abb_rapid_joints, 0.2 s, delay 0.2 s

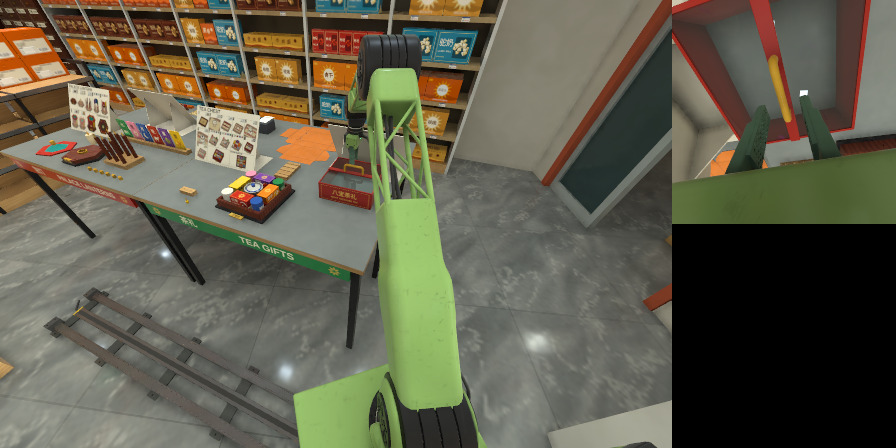R joints 12 49 74 0 57 114, 1003 -196 157, 0 0 -100, -81 59 0, 40. Torso joints 619. Base. Head -16 43. Camera 19 171 746, 70 -20 -69, -28 -96 0
MoveAbsJ [11.8,49.4,74.1,0.2,56.6,114.3], vmax, fine, tool0;
g_MoveTo 40.0;
Set_torso [619.5];
Set_base [0.0,0.0,0.0];
Set_head [-16.0,43.4];

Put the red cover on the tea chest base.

MoveAbsJ [12.0,49.4,73.9,0.0,56.6,115.1], vmax, fine, tool0;
Set_base [0.1,0.0,0.0];
